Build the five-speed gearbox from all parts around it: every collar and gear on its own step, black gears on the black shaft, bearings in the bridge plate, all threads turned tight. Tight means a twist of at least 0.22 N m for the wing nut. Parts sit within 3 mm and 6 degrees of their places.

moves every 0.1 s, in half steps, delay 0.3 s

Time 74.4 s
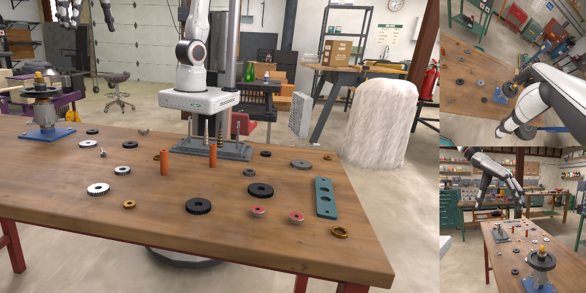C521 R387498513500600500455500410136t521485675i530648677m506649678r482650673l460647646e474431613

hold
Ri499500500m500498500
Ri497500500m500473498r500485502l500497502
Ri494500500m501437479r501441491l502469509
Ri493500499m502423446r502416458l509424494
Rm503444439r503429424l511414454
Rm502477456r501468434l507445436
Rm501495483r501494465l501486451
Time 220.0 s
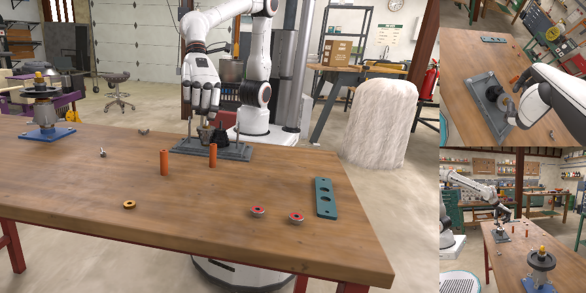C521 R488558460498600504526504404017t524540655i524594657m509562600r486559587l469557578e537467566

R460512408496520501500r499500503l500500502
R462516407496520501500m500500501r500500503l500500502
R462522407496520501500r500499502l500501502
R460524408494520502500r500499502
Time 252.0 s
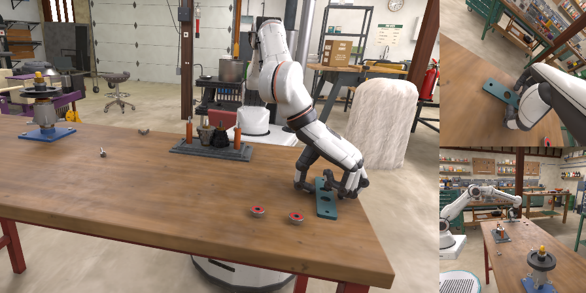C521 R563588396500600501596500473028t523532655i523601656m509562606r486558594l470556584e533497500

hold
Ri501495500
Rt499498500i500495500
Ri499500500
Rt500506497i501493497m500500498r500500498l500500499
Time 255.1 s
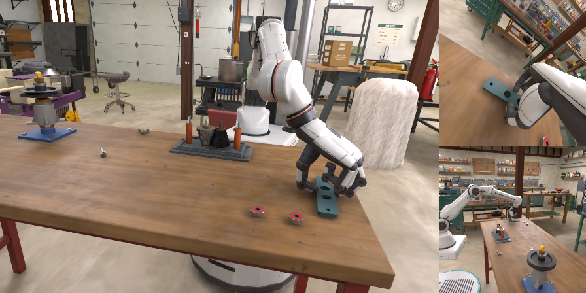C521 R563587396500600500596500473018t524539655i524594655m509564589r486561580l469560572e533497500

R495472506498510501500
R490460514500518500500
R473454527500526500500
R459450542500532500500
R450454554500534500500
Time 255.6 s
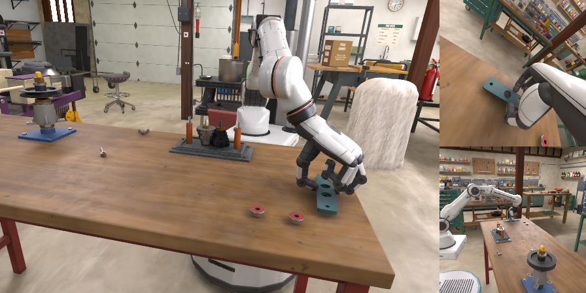C521 R562582397500600500594500466018t524539655i524594655m509564589r486561580l469560572e533493504

R443460558500536500500
R439466559500534500500
R440468561500534500500
R440472561501534502500
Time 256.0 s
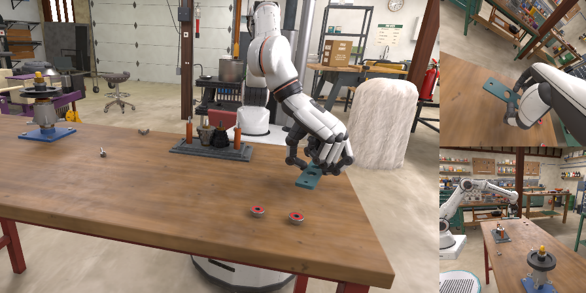C521 R553574406500600500584500446018t524539655i524594655m509564589r486561580l469560572e531480521

R440474561501534502500
R438474562503532501500
R438476564503532501500
R436476564501534502500
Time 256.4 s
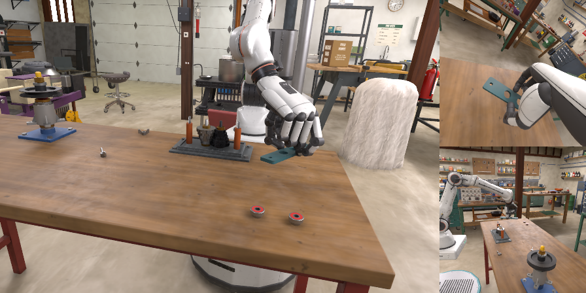C521 R539568418501600499567499425018t524539655i524594655m509564589r486561580l469560572e531472539

R438478562501534502500
R438478562503534501500
R436480562503534501500
R438480562503534503500t502522490i503480492
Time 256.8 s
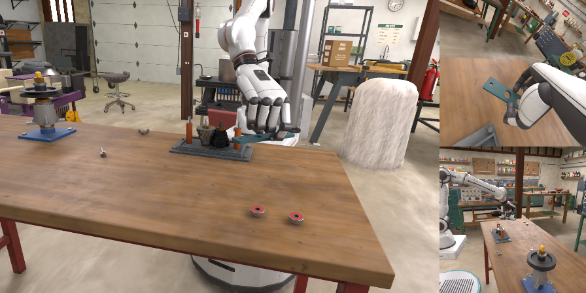C521 R526563432501600499545499411018t524539655i524594655m509564589r486561580l469560572e534468556

R436480562503534503500
R436482562503534501500
R435486560503534501500
R439490559503534503500
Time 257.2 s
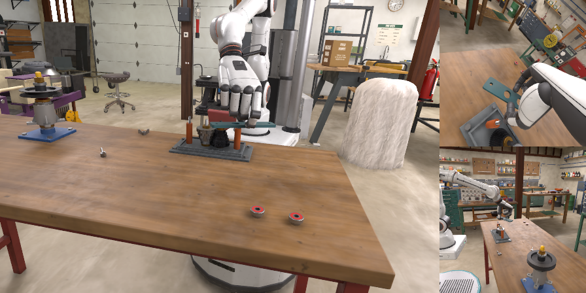C521 R512560445501600499520499402018t524539655i524594656m509564589r486561580l469560572e539468571

R447494550503532503500
R461504535503528503500
R477510520503522503500
R490508509503512501500
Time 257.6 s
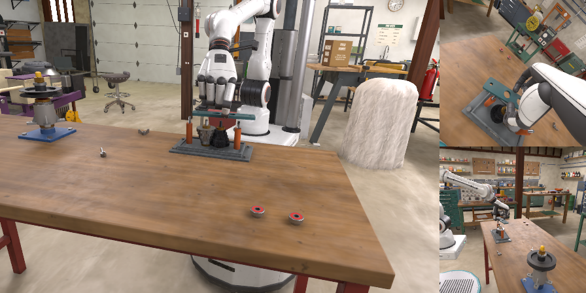C521 R499557458501600499494499400018t524539655i524594656m509564589r486561580l469560572e545469580

hold
hold
hold
R500500500501500502500
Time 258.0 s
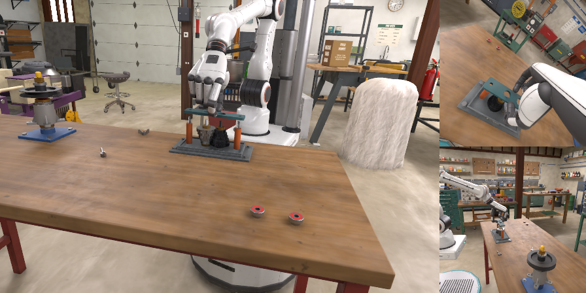C521 R495559462501600499480500402018t524539655i524594656m509564589r486561580l469560572e546469582

R498500501
R499502503502498499500
R497504503501498496500
R496506501500498494500
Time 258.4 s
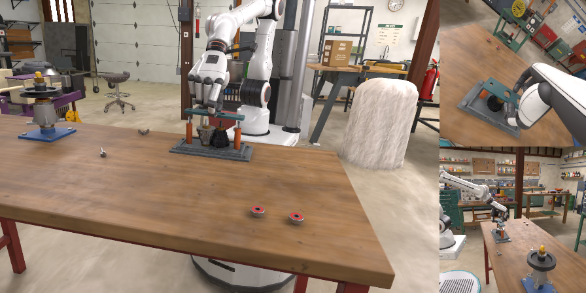C521 R495559462500600500481500402018t524539655i524594656m509564589r486561580l469560572e546469582

R496506501
R498508501
R499514503499500498500
R501520502
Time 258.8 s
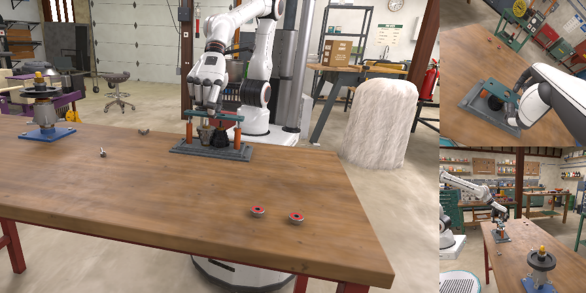C521 R495560462503600501482501402018t524539655i524594656m509564589r486561580l469560572e546469580

R501524502
R500522500
R498516501
hold
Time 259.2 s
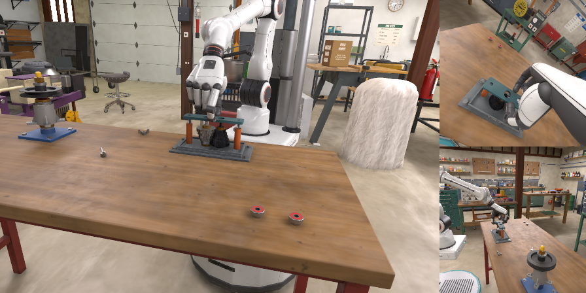C521 R495564462504600501482501402018t524539655i524594656m509564589r486561580l469560572e545469579

hold
hold
hold
R500500500
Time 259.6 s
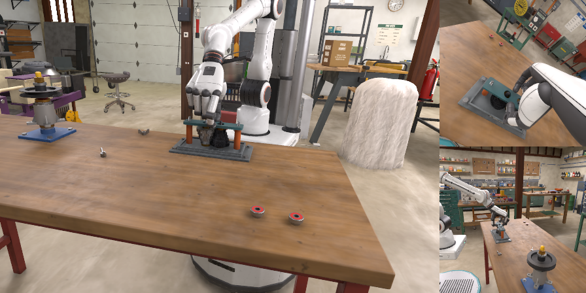C521 R495567462504600500482501402018t524539655i524594656m509564589r486561580l469560572e544469578

hold
R500502500
hold
hold
R501500502
hold
hold
R501500502
hold
hold
hold
R500502500t501511496i502489496
Rt499500500i500499500
Rt500499500i500501500
Rt500498500i500502500
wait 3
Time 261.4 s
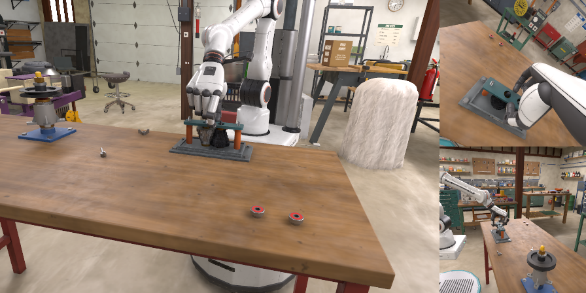C521 R495567462504600500482501402020t524538655i524595656m509564589r486561580l469560572e544469578

hold
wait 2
R500490500
R500476500
R501462491t500505499i500497499m500498516r500497513l502496512
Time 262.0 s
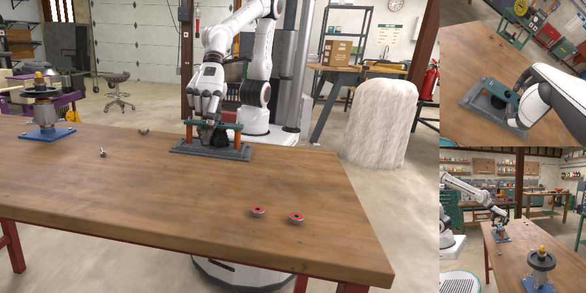C521 R495567462504600501482501402022t524537655i524596656m509564589r486561580l469560572e544469578

R507456475t501509497i501493497m500498512r500497510l502497509
R515462447501498502500t500502500i500499500m499499514r500498512l501497510
R523482419r500499504l500500503
R528500403500498500500m500500503r500500503l500500503
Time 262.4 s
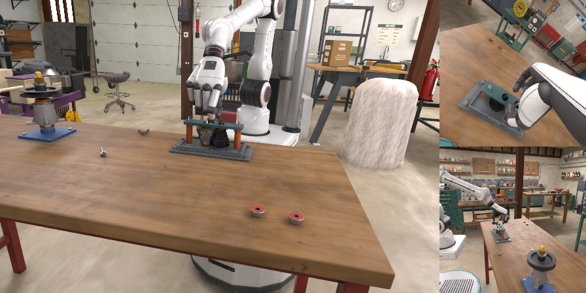C521 R496560459504600500482501402014t524541654i524593655m509561600r486558589l470556581e544469579

R529512401498498501500m500501501r500500501l500500501
R530516396
R529520401496498501500
R529522401
